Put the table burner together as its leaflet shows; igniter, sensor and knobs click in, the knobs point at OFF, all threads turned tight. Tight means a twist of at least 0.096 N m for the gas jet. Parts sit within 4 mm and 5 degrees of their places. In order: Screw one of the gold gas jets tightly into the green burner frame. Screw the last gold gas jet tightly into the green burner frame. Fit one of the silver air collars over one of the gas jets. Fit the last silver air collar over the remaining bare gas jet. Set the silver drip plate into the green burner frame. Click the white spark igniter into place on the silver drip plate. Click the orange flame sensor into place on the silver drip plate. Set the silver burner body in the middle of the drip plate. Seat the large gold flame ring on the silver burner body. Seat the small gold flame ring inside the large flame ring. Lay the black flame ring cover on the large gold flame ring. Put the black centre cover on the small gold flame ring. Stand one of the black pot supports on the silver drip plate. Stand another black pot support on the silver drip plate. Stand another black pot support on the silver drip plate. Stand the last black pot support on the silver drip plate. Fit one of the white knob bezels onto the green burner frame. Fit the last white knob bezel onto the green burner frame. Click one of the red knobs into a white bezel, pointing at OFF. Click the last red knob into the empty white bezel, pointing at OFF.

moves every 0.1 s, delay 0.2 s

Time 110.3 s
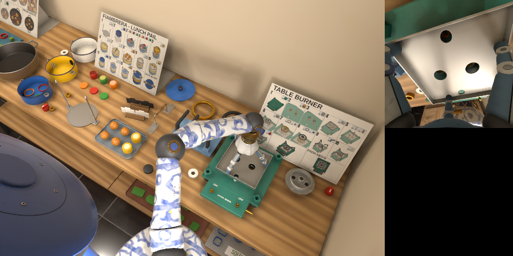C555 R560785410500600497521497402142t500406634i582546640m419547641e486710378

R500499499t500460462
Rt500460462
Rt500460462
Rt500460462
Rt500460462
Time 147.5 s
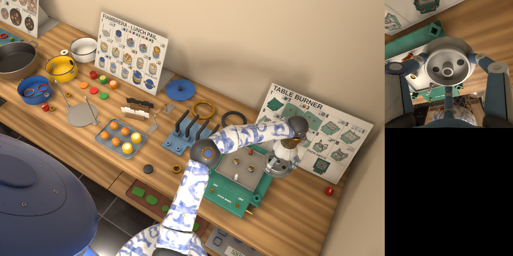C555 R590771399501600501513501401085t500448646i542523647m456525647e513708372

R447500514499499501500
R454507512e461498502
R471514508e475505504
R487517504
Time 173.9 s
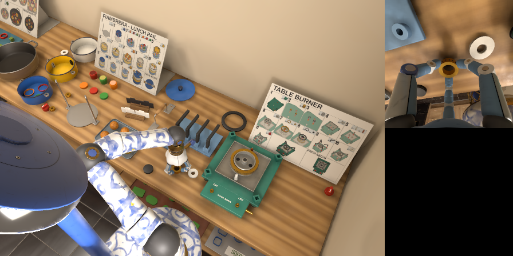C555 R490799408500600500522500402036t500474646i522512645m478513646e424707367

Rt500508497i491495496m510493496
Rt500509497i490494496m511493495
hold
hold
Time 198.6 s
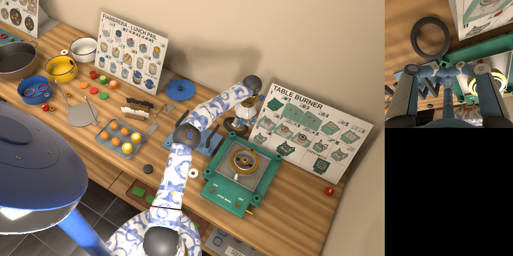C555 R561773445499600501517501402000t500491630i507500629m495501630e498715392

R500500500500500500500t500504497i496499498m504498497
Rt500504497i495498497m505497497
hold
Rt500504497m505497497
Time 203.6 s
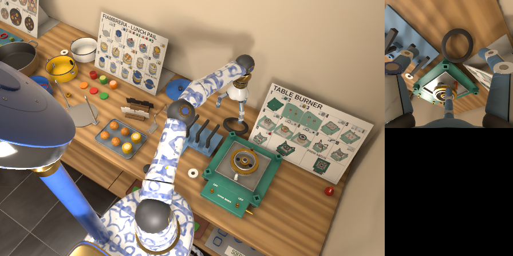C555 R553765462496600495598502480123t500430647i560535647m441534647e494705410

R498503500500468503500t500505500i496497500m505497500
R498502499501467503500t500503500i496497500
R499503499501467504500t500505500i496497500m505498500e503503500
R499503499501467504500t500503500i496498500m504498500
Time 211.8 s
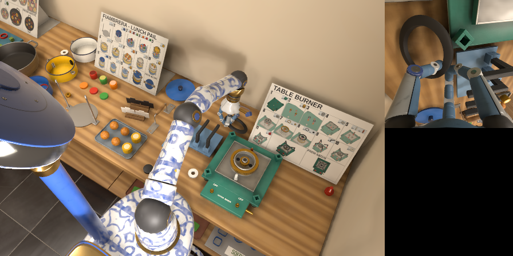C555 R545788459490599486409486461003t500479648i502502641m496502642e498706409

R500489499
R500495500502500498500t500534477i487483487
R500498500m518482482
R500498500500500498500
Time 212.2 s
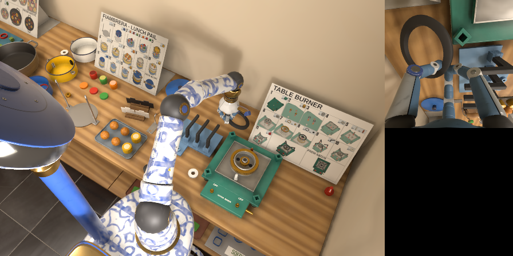C555 R545782459499600500408499461003t500479648i502501641m496502642e489693405

Rt500535476i488483488
hold
Ri489483489m517481483
hold
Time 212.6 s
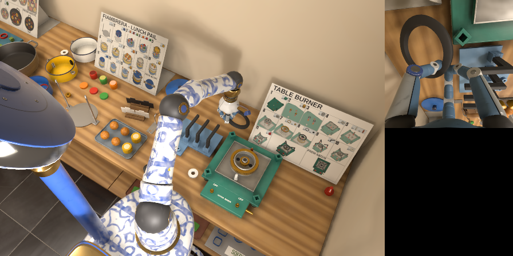C555 R545781459500600500408500461003t500479647i502501641m496502642e489693405

R500497500t500535475i491483489m516481483
R500490500
R500480499t500536475i492483491m515481484
R500471496
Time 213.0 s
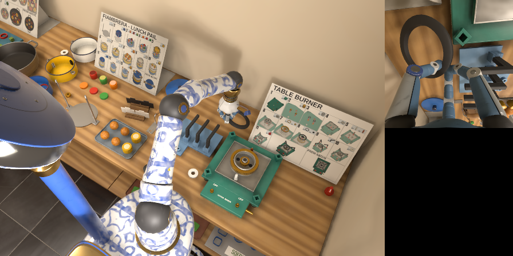C555 R545781459500600500408500461003t500479647i502501641m496501642e489693405

R500467492500502498500
R499467484500504496500t500536474i494483492m514481485e486478489
R499470476500507495500e480475485
R498477467501509493500e476471481
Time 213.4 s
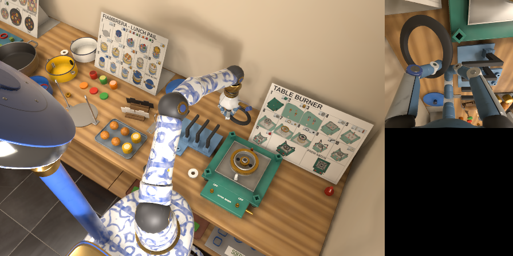C555 R545772458500600500408500462003t500479647i502501641m496501642e488688402

R499484460501511492500t500537474i496483493m513480486e474471478
R498491456501512491500e473473477
R499497454500513491500e475477478
R499503455501513491500e477481480
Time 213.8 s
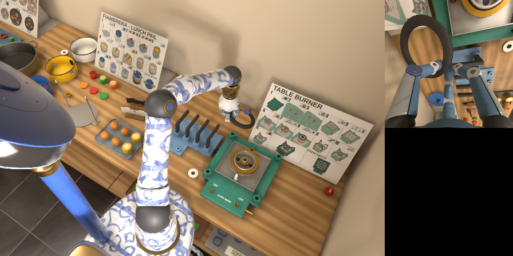C555 R545762445509600501404509473003t500479647i502501641m496501642e478676394

R499507455501513491500e478485481
R498511456501512491500e480488483
R498514458501511491500e482492486
R499517464502510492500e486496491
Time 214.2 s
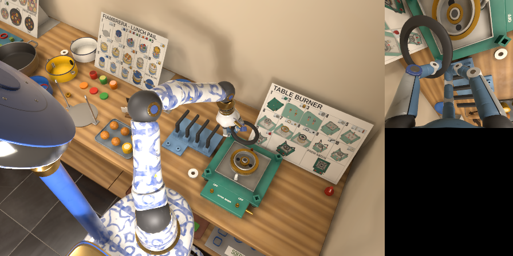C555 R545763427521598500402521492003t500479647i503501641m497501642e469667385

R499519471501508493500
R499519481501505495500
R499518490500503497500
R500512497
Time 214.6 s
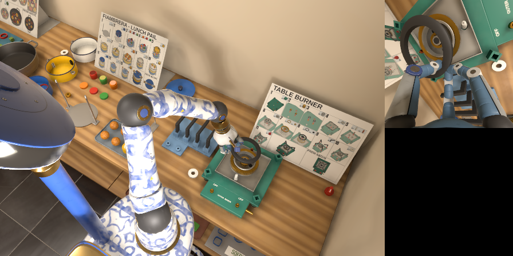C555 R544769411530595499405530506003t500479647i502501641m496501643e464665381

R500506500
R500501500
hold
R500499500
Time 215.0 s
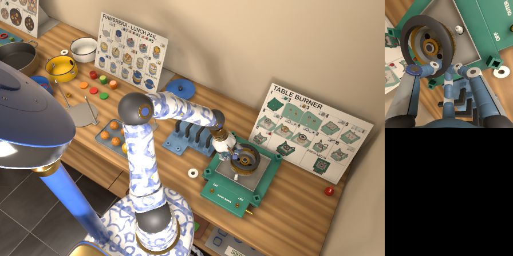C555 R544775409532595499406532508003t500479647i503501641m497501643e464666382

hold
Ri496484494m512479486
hold
hold
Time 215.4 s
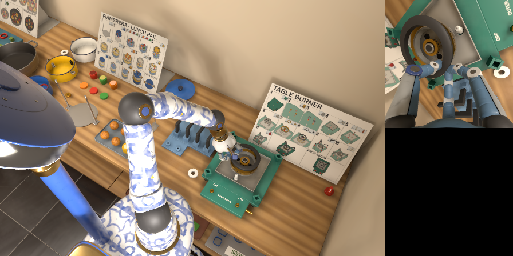C555 R544775409532595499406532508003t500479647i502501642m496501643e464666383

R500502498499500498500
R501505497
R501507498499500498500
R500508499
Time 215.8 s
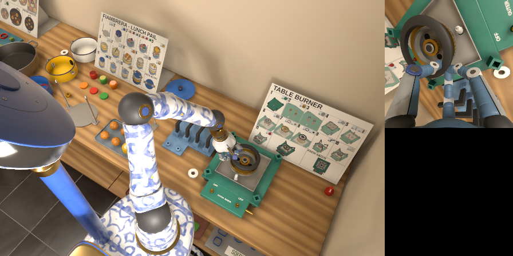C555 R544776409533595498406533508003t500479647i503501642m497501643e464666383

R500508499
R500506500
hold
hold
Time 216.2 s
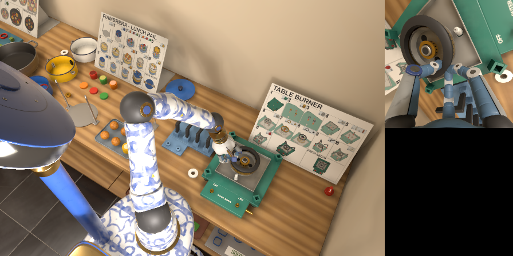C555 R544780408534594497406534508003t500479647i503501642m497501643e465668385

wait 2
R500500499
R500501499
R500501500
hold
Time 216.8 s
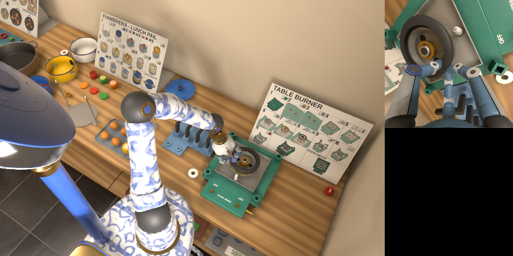C555 R544781408534594497406534508003t500479647i503501642m497501643e465668385

hold
R500501500500500500500t500521489i496494497m508491493
Rt500501500i499500500m501500500
Rt500499500i501500500m499500500
Rt500499500i501500500m499500500
Rt500498499i502500499m498500499
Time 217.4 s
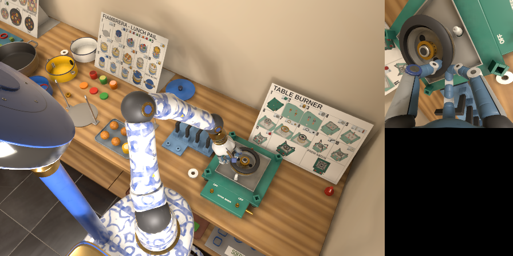C555 R544781408534594497406534508005t500477648i503503643m496503644e465668386

Rt500498500i503500500m497500500
Rt500493499i515506502m485506501
Rt500493499i515507503m486507502
Ri513507503m488507502
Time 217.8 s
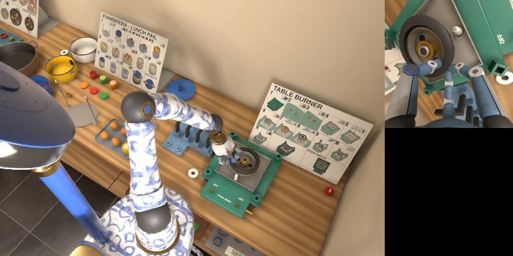C555 R544781408534594497406534508011t500475647i506504643m493504644e465668386

Rt500501500
Rt500504500m498502501
Rt500506500i501501501
Ri501501501m499501501
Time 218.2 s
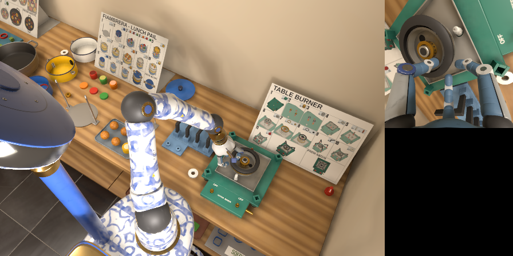C555 R544781408534594497406534508035t500470646i520511646m480511646e465669386

hold
hold
R500489499
R500478499e491494491
R500473499
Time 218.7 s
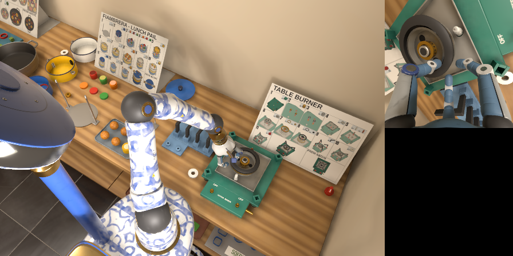C555 R544781408534594497406534508034t500475646i521512647m479512647e465668386

R500476500
R501485500
hold
hold
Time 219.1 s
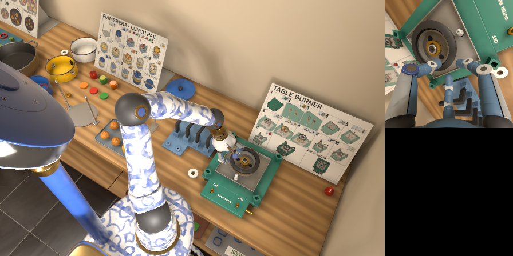C555 R544771408534594498406534508033t500475646i521512647m479512647e462665381

hold
B498498500
B493491500
B486481500
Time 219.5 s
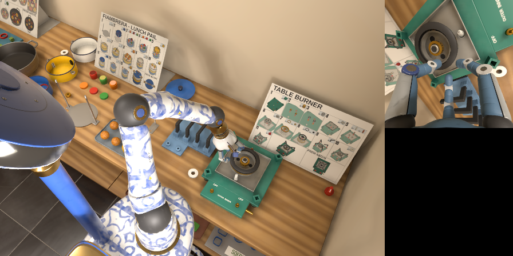C555 R545770408534594497406534508033t500475646i521512647m479512647e462665380

B480472500
B476468500
B475467500
B477470500
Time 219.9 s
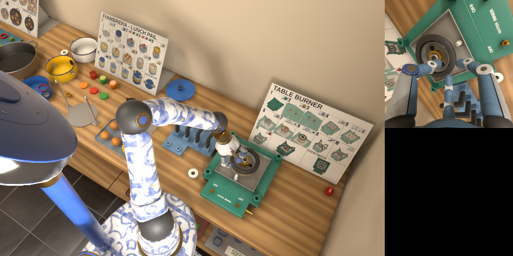C555 R548770400534594497406534508033t500475646i521512647m479512647e465665372

B482477500
B490486500
hold
hold
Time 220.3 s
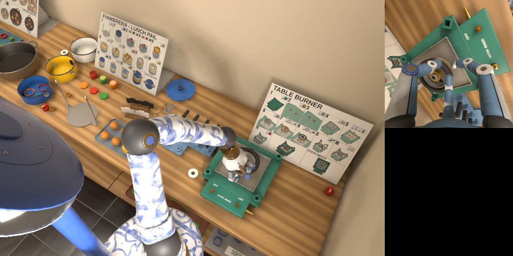C555 R553770385534594498406534508033t500475646i521512647m479512647e470665358

hold
hold
hold
hold
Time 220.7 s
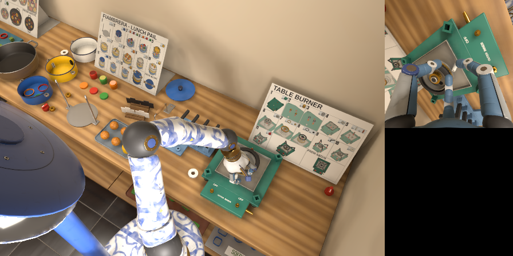C555 R554770384534594497406534508033t500475646i521512647m479512647e471665357

hold
R490492502500500501500
R478486505500500502500t500498500i502501500m498501500
R461488509500500504500
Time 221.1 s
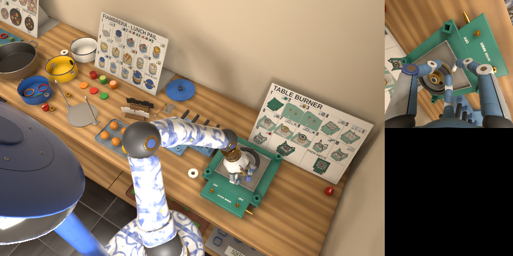C555 R554770384534594497406534508033t500475646i521512647m479512647e471665357

R450495512500500506500t500497500i503502500m497502500e475497485
R443501514500499506500e474500487
R441505514500499506500t500498500i502502500m498502500e476501488
R441508514500499507500e480501489
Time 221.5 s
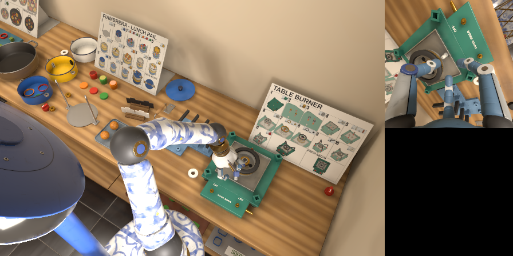C555 R539766388529596498405529508038t500473646i523513647m477513647e463663350

R442510514500500507500t500497500i502502500m498501500e483502492
R442512514500500507500i502501500m498501500e484503494
R441513514500500507500t500497500i503501500m498501500e484505495
R442514514500499507500m498501500e485507497
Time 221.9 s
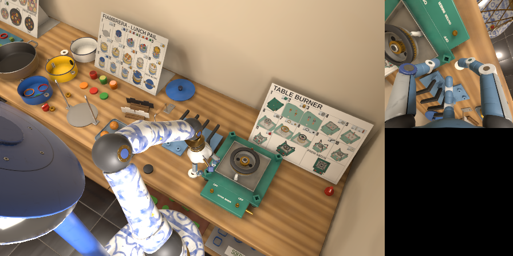C555 R515769394522598499403522507043t500471646i525515647m475515647e453663346

R443515514500499507500t500498500i503501500m497501500e486507499
R443517514500499508500t500498500m498501500e486508502
R443519514501499507500t500498500i502501500m497501500e485510504
R445521514501500507500t500498500i502501500m498501500e485512506
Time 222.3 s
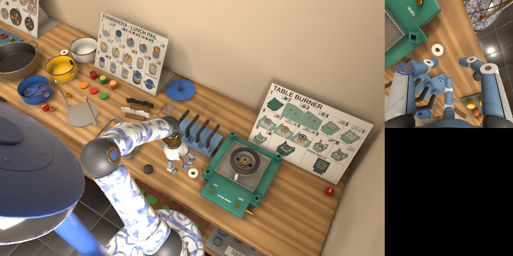C555 R491775400513599499401513507048t500468646i528516647m472516647e446666344

R446523513501500507500t500498501i502502500m498502500e486514508
R453527511500499506500e487516511
R463529509500499505500t500499500m499501500e489516512
R478526506501500504500e493514512
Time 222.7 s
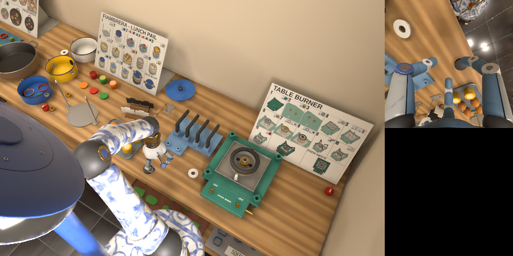C555 R468783406505600500400505506054t500465647i530517647m470517647e439671346

R491521503
R498514500
R501508500
hold
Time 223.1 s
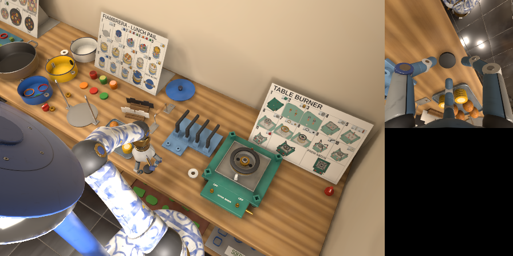C555 R458794409500600500400500505056t500464647i531518647m469518647e435677351

R500501500
hold
hold
hold
R501500500
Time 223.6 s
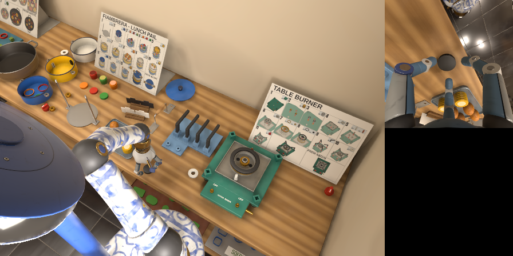C555 R458796409500600500400500505056t500464647i531518647m469518647e435678352

hold
R502503501
R503507502
R504512502
R502515501
R501512500
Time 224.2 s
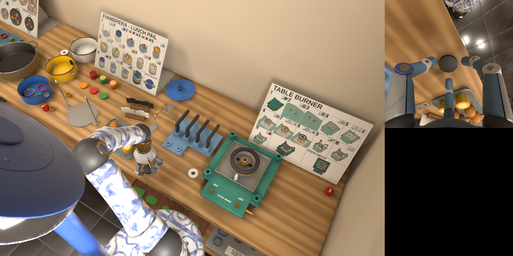C555 R459798410500600500400500505056t500464647i531518647m469518647e436679353

R500506500
hold
Rt500505500i495497500m505497500
Rt500511500i490494500m510494500
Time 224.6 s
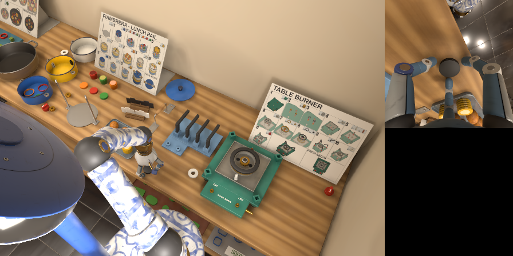C555 R459802410500600500400500505056t500464646i531518647m469518647e436681356

Rt500512500i489493500m511494500
Rt500502500i496497499m504498499
Rt500503498i493496497m507496497
Rt500505497i491495496m509495496
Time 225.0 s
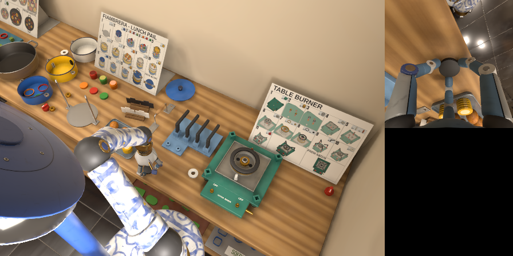C555 R459802410500600500400500505041t500473647i525514647m475514647e436681356

R501499500t500505498i492496497m508496497
R501496500
R500493500
R500490499
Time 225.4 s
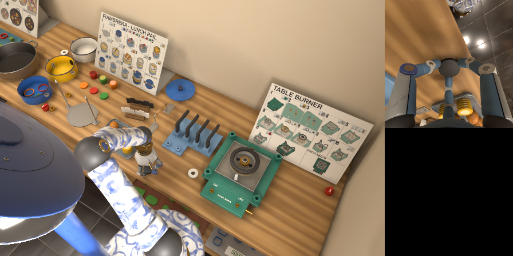C555 R459802410500600500400500505039t500473646i525514646m476514646e436681356

R500487500
R500484500e498494492
R500486500e498496493
R500493499
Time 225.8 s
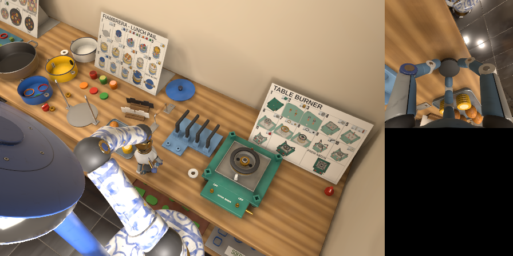C555 R459798410500600500400500505039t500473646i525514646m476514646e436679354

hold
R500499500
hold
R505494500
R513484500
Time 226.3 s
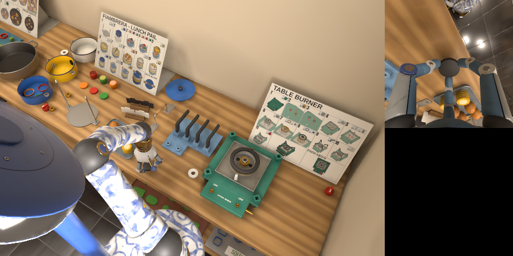C555 R459795410500600500400500505039t500473646i525514646m476514646e436678352

R526476500
R541473500
R552474499e524487503
R557477499e524490506
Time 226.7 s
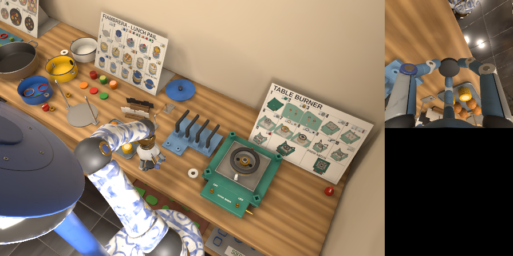C555 R464789410500600500400500505039t500473646i525514646m476514646e440674351

R558480499e525492508
R559482500e526494510
R559483499e526496512
R559484499e527498513
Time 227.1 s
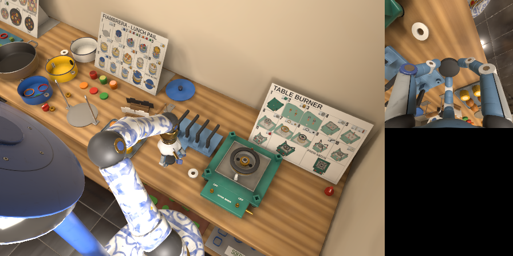C555 R487780409499600500400499505039t500473646i525514646m476514646e450669353

R560486499e528501514
R560487499500500499500e529503515
R560489499e530505516
R560490499e531507517
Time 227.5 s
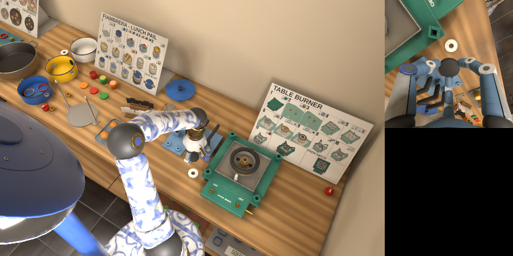C555 R511773408499600500400499505039t500473646i525514646m476514646e462668358

R561492499e533510517
R561494499e535512517
R559498499e537515516
R555503499e536517515
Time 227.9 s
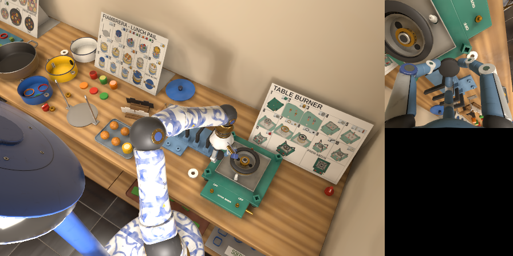C555 R536769407499600499400499505039t500473646i525514646m476514646e475671365

R542510499
R525516500
R510516500
R502510500
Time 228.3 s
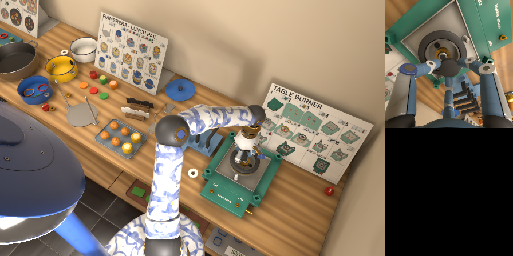C555 R559771406499600499400499505039t500473646i525514646m476514646e491678372

R499504500
hold
R500500500
R500500500
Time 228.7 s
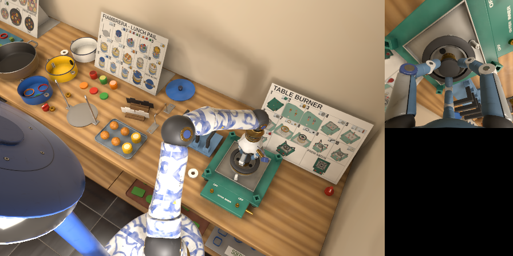C555 R561775406499600499400499505039t500473646i525514646m476514646e493680374

hold
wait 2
R500504500501500499500
R500508501
R500510501
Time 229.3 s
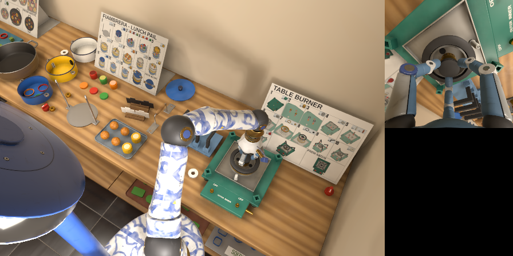C555 R561776406500600499400500505039t500473646i525514646m476514646e493680374

R501510500
hold
R500502500
hold
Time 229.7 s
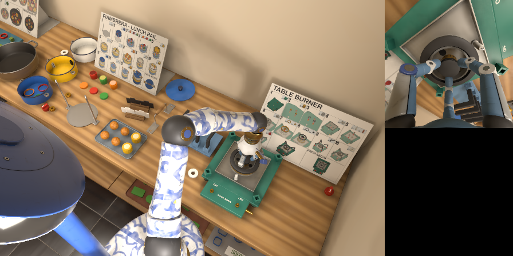C555 R561780407500600500400500505039t500473646i525514646m476514646e493682375

hold
R500501500t500503499i494498498m506497498
Rt500501500i498499500m502499500
Rt500499500i501500500m499500500
Rt500499500i501501500m499501500
Rt500498500i502501500m498501500
Rt500497500i502501500m498501500
Rt500497500i502502500m497502500
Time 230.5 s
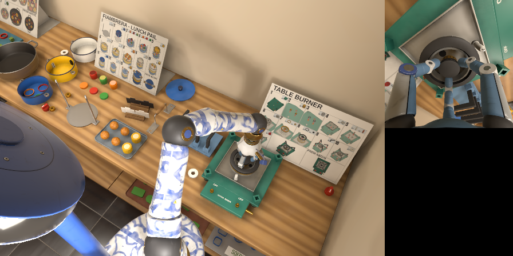C555 R561780407501600500400501505042t500472646i526514646m475514646e494682375

Rt500497500i502502500
hold
Rt500498500m499501500
Ri501501500m499501500
hold
Rt500499501
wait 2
R500488500
R498477502500501500500t500501500i498499500m502499500e494493495
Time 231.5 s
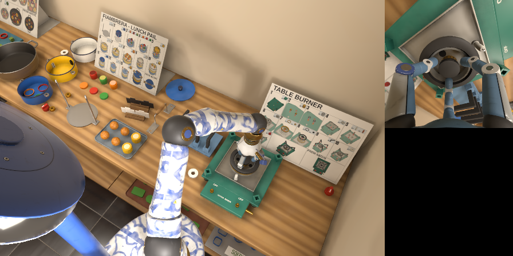C555 R561780407501600500400501505052t500467646i529517647m471517646e494682375

R487473510500505500500t500504499i496497499m504498499e486493497
R476476520500510500500t500506498i493496498m507496498e481496499
R468482528500513501500t500503500i498498500m503498500e478500502
R466488531499514501500t500502500i498499500m502498500e478505505
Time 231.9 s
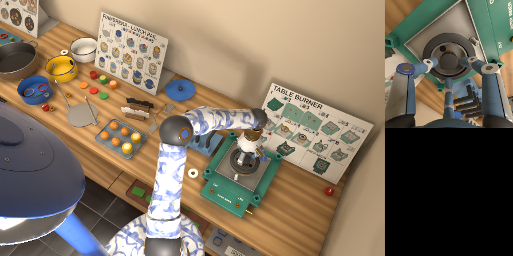C555 R559773408501600500400501508049t500468647i528516646m472516646e491679373

R464492532499515501500t500499501i501500501m499500501e478507507
R463496533500515501500t500504501i497498501m503498501e479509507
R463500532500515501500e481511508
R464503532500515501500t500505500i496498500m504498500e483514508
